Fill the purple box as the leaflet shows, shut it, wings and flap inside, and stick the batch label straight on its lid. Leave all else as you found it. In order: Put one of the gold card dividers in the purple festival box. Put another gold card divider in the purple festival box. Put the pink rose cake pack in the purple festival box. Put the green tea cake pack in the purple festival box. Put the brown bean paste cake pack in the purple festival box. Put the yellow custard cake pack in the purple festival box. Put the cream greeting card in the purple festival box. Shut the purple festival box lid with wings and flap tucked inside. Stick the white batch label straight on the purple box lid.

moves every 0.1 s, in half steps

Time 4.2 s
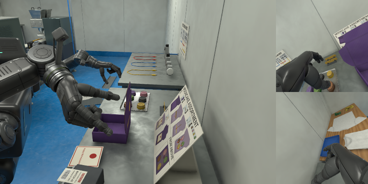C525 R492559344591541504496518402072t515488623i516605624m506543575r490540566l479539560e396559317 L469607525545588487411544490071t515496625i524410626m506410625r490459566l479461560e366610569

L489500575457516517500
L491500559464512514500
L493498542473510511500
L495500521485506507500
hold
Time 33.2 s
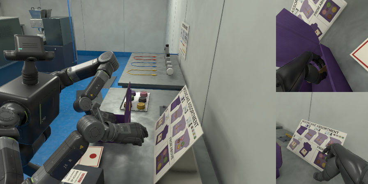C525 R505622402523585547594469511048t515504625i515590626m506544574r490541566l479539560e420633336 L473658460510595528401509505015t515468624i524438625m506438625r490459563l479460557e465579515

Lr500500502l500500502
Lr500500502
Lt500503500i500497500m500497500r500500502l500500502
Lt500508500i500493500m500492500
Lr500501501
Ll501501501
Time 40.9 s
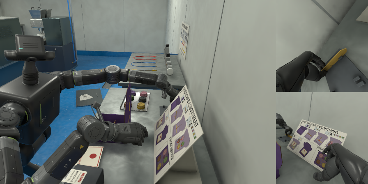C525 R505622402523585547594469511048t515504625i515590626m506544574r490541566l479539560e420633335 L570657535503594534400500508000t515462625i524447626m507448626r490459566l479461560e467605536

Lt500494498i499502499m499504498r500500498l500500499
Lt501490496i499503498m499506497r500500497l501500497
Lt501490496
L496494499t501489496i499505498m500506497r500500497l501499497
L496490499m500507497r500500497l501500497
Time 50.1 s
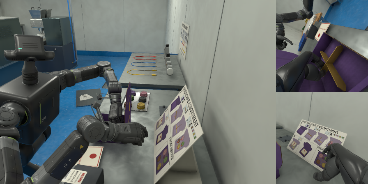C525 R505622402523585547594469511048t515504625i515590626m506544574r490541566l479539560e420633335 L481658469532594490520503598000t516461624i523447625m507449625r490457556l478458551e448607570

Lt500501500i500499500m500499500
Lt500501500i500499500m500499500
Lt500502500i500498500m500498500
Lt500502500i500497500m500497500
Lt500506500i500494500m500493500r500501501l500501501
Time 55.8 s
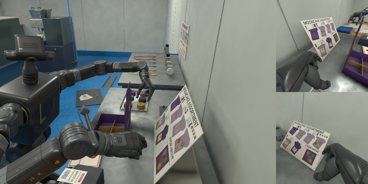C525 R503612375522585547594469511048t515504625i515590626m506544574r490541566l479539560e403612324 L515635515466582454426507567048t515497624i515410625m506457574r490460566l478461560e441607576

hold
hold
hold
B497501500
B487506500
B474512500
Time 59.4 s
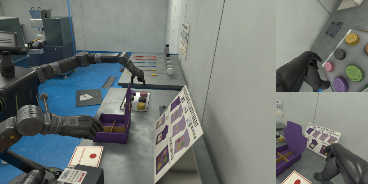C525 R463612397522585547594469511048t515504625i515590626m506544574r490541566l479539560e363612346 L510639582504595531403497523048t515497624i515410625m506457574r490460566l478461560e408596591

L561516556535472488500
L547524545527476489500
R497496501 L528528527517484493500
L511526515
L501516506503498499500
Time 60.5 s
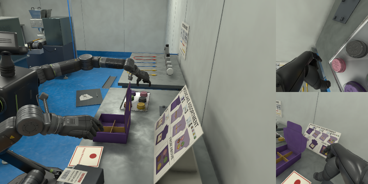C525 R463612397522585547594469511048t515504625i515590626m506544574r490541566l479539560e363612346 L519645590504588547400500508048t515497624i515410625m506457574r490460566l478461560e416599582

L500522468
L499532473t500492500i500508500m500500497r500500497l501500498
L497544483t500499500i500502500m500499500r500501500l501500500
L497546493t500499500m500500501r500500501
L497538501t500502500i500498500
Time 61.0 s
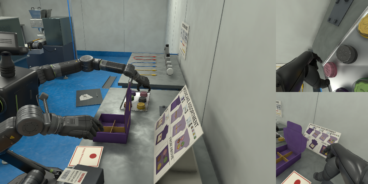C525 R463612397522585547594469511048t515504625i515590626m506544574r490541566l479539560e363612346 L519654584504588547400500508041t515492624i515415625m506456574r490460566l479461559e417602581

L497522501
L498510499i500499500
hold
hold
Lt500498500i500504500
Lt500492500i500506500
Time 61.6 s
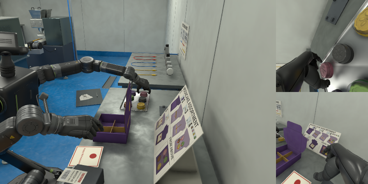C525 R463612397522585547594469511048t515504625i515590626m506544574r490541566l479539560e363612346 L519657584504588547400500508042t515493624i515415625m506457575r490460566l479461560e417603581

Lt500490500
Lt500496500i500505500
Lt500502500i500502500
Lt500498500i500506500m500500498r500500498l500500499
L497496501t500494500i500507500m500500497r500500497l500500497
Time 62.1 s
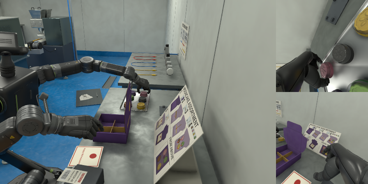C525 R463612397522585547594469511048t515504625i515590626m506544574r490541566l479539560e363612346 L519657584504588547400500508035t515488625i515420625m506457574r490460566l479461560e417603581

L497488501t500492499m500500497
L497476501t501491499i501507499m500500497r500500497
L499454502m500500497r500500497l501500498
L497438501t500492499i501508499m500500497l501500498
L497438501m500500497r500500497l500500498
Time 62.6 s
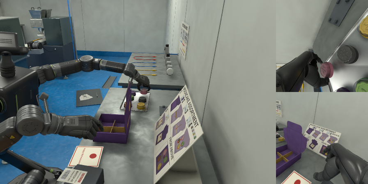C525 R463612397522585547594469511048t515504625i515590626m506544574r490541566l479539560e363612346 L519650585504588547400500508032t516486624i515422625m506456569r490460561l479460556e417600581

L497450501m500500497l500500498e499476494
L499472502
Lm500499497r500499498l500499498
hold
hold
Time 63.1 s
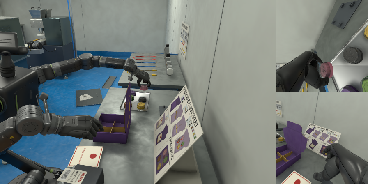C525 R463612397522585547594469511048t515504625i515590626m506544574r490541566l479539560e363612346 L519643585504588547400500508032t515486624i515422625m506455565r490459558l478459553e417597580

Lr500499499l500499499
L491496492500502500500
L484494477502506501500
L472492449501510503500
L458488420501516506500
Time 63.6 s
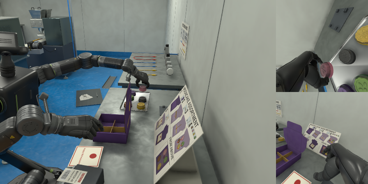C525 R463612397522585547594469511048t515504625i515590626m506544574r490541566l479539560e363612346 L516643578505588547401499513032t515486624i515422625m506455564r490458557l478459552e415596582

L446486395500520507500e486482513
L439484385500522507500e491476506
L437486384501524506500e493480503
L435486382502524504500e497482498
L434486384502524501500e499482494
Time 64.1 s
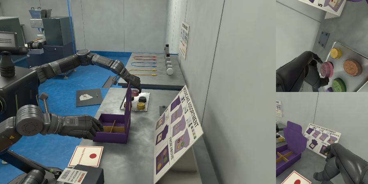C525 R463612397522585547594469511048t515504625i515590626m506544574r490541566l479539560e363612346 L501639549511588547406494532032t515486624i515422625m506455564r490458557l478459552e412591585

L434486384503526499500e504480488
L432488383503526499500
L434488384501526498500
L438490382502526497500
L441490384501526496500e521482459
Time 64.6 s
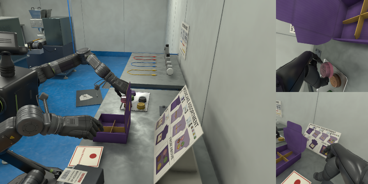C525 R463612397522585547594469511048t515504625i515590626m506544574r490541566l479539560e363612346 L486637519524586545415495553032t515486624i515422625m506455564r490458557l478459552e415588580

L451494384499526497500
L465494388497524498500
L482500385496520499500
L500500388493516500500e533498423
L513506400492514502500
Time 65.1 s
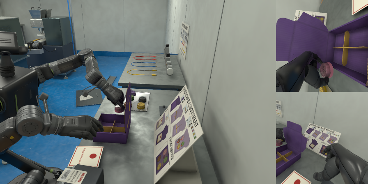C525 R463612397522585547595469511048t515504625i515590626m506544574r490541566l479539560e363612346 L481637490532587538426498567032t515486624i515422625m506455564r490458557l478459552e422585565

L518512420492510502500
L519520448494506501500
L515520474
L510514492498502499500
hold
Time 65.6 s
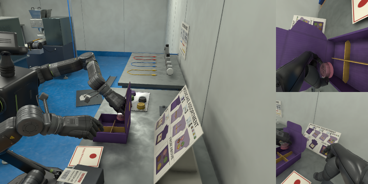C525 R463612397522585547594469511048t515504625i515590626m506544574r490541566l479539560e363612346 L486642480533588534429499570032t515486624i515422625m506455564r490458557l478459552e426589555

hold
hold
L499504502
L501514503
L499530504
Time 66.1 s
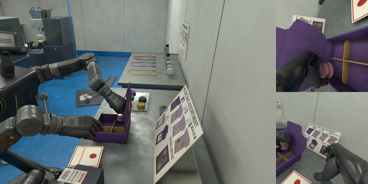C525 R463612397522585547594469511048t515504625i515590626m506544574r490541566l479539560e363612346 L486644480533588534429500570032t515486624i515422625m506455564r490458557l478459552e426590555

L498538503
L498542503e505518496
L499540502e505514493
L499538502
L497534501
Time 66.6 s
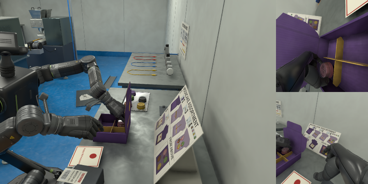C525 R463612397522585547594469511048t515504625i515590626m506544574r490541566l479539560e363612346 L486654480533588534429500570032t515486624i515422625m506455564r490458557l478459552e428594554

L498524503
L499516502t501495500i500506500r500499500
L499506502t500498500i500502500r500499500
Lt500501500i500499500r500501500
Lt500501500r500501500
Lt500502500i500498500
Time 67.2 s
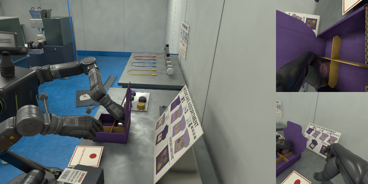C525 R463612397522585547594469511048t515504625i515590626m506544574r490541566l479539560e363612346 L486658480533588534429500570035t515487624i515420625m506455564r490459557l478459552e428597554

Lt500502500i500498500
Lt500503500i500497500
Lt500502500m500500502r500500501l500501501
Lt500501500m500501505r500501504l501502503
Lm500500506l501502503
Lm500500506l501501505
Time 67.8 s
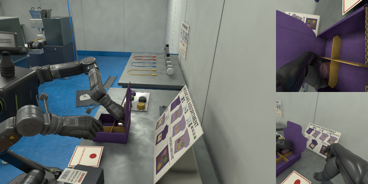C525 R463612397522585547594469511048t515504625i515590626m506544574r490541566l479539560e363612346 L486658480533588534429500570039t515490624i515417625m506456570r491460561l479461555e428597554

Lm500500505r500500502
Lr500500502l500500503
Ll500500502
L499492502m500500501r500500502l500500502
L499484502
L498466503r499500502
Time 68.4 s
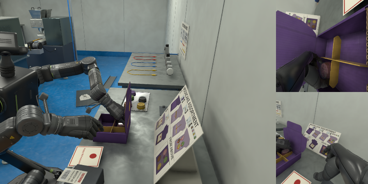C525 R463612397522585547594469511048t515504625i515590626m506544574r490541566l479539560e363612346 L486656480533588534429500570039t515490624i515417625m506456574r491460564l479461559e428596554

L496448502
L492434504
L486424510497498501500r500500501e490460508
L476428527492492504500t500505500i500494500e482462534
L467444555483484510500t500506500i500493500e476474556
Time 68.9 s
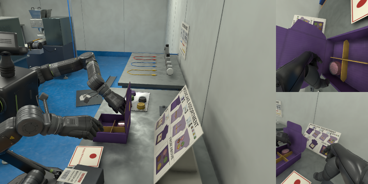C525 R463612397522585547594469511048t515504625i515590626m506544574r490541566l479539560e363612346 L483641482532589532427501569040t515491624i515416625m506456574r490460566l479461560e425588558

L467464584475476515500
L472482607468468519500t500503500
L487494617465464519500
L506500621465460519500e449530596
L520500618466460518500e448522579
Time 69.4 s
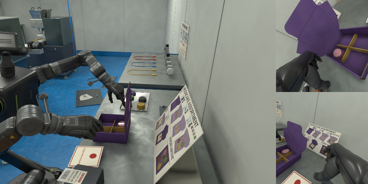C525 R463612397522585547594469511048t515504625i515590626m506544574r490541566l479539560e363612346 L478637506512598513411505546049t515497624i515410625m506456574r490460566l479461560e414592582

L528502621467460516500
L531502624468460514500
L535506626470462511500
L535504626473464508500
L532504626474466506500
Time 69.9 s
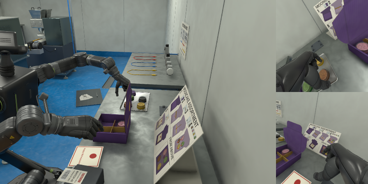C525 R463612397522585547595469511048t515504625i515590626m506544574r490541566l479539560e363612346 L486638536500599487401502513049t515497624i515410625m506456574r490460566l479461560e402598597

L528502621476466503500e459512535
L525504619477468501500
L523508608481472499500
L519516593484476499500
L512524564490484500500
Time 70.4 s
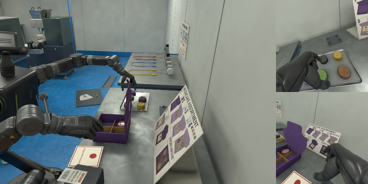C525 R463612397523585547594469511048t515504625i515590626m506544574r490541566l479539560e363612346 L493641563505595469401500487049t515497624i515410625m506456574r490460566l479461560e393603605

L506524538494490501500
L501518513
L498508503
hold
hold
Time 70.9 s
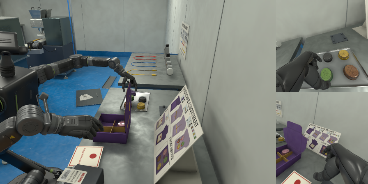C525 R463612397522585547594469511048t515504625i515590626m506544574r490541566l479539560e363612346 L493645568506594467402500482049t515497624i515410625m506456574r490460566l479461560e392604605

hold
L498498499
hold
L499498497
L499498497
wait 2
L498506499
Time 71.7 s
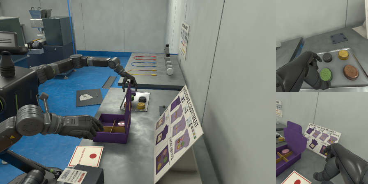C525 R463612397522585547594469511048t515504625i515590626m506544574r490541566l479539560e363612346 L494645568506594467402500482049t515497624i515410625m506456574r490460566l479461560e392604605

L498516499t500497500i500503500
L497530501
L497538501t500492500i500508500m500500497r500500498l500500498
L497542501t500499500i500501500m500501500r500500501l501500500
L499538502t500495500i500505500m500500499r500500499l500500499
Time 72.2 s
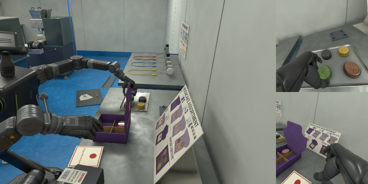C525 R463612397522585547594469511048t515504625i515590626m506544574r490541566l479539560e363612346 L494654568505594467402499482041t515492624i515415625m506457573r490460566l479461559e392607605

L497528501t500501500i500498500m500500502r500500501l500500501
L498518499e497498501
Lm500500501
hold
hold
Lt500497500i500503500
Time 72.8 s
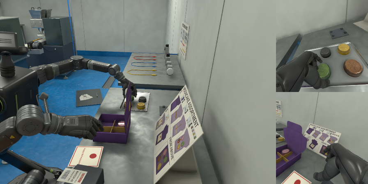C525 R463612397522585547594469511048t515504625i515590626m506544574r490541566l479539560e363612346 L494657568506594467402500482042t515492624i515414625m506456574r490460566l478461560e392607605

Lt500495500i500505500
Li500505500
Lt500496500i500505500
Lt500497500i500505500
Lt500501500i500501500
Lt500497500i500504500m500500499r500500499l501500499
Lt500493499i500506499m500500497r500500497l501500497
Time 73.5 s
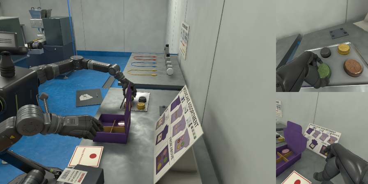C525 R463612397522585547594469511048t515504625i515590626m506544574r490541566l479539560e363612346 L494657568506594467402500482035t515488624i515421626m506456574r490460565l479461559e392607605

hold
L497490501t501492499i501507499m500500497r500500497l501500497
L497476501t500492500i501508500m500500497r500500497l500500498
L499452502m500500497l500500498
L498436499m500500497r500500497l500500498
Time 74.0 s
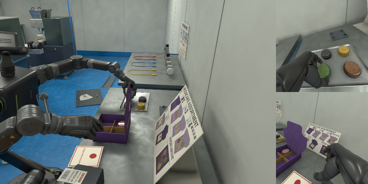C525 R463612397522585547594469511048t515504625i515590626m506544574r490541566l479539560e363612346 L494651568506594467402500482033t515487625i515421626m506456569r490460561l479461555e392606605

L498438499
L498452499m500500497r500499498l500499498
L499474502
L499488502
Lm500499498r500499499l500499499
hold
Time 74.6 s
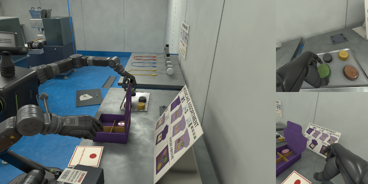C525 R463612397522585547594469511048t515504625i515590626m506544574r490541566l479539560e363612346 L494643568506594467402500482033t515487625i515421626m506456565r490459558l478459553e392604605

hold
Lr499499499
L498498496
L495496482502498501500
L494492462504498505500
L490486430506494509500
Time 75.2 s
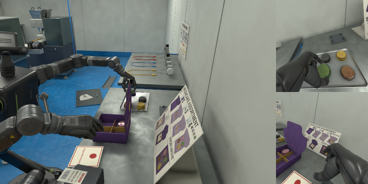C525 R463612397522585547594469511048t515504625i515590626m506544574r490541566l479539560e363612346 L493643563504595468402498481034t515487625i515421626m506455564r489458557l478459552e393603604

L488482402508492513500e545474466
L482482381510488514500e556468454
L480482377510486514500e560462444
L476482376508484510500
L473482377508482506500
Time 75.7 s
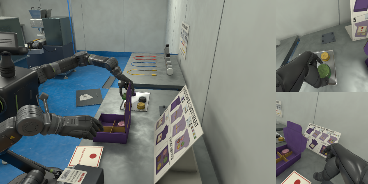C525 R463612397522585547594469511048t515504625i515590626m506544574r490541566l479539560e363612346 L489639534497597475405489469034t515487625i515421626m506455564r489458557l478459552e406596593

L470484375508480503500
L470484375504480501500e554468421
L470486375501480498500e551470416
L471488376501480496500e549476408
L474492375499480494500e545482403
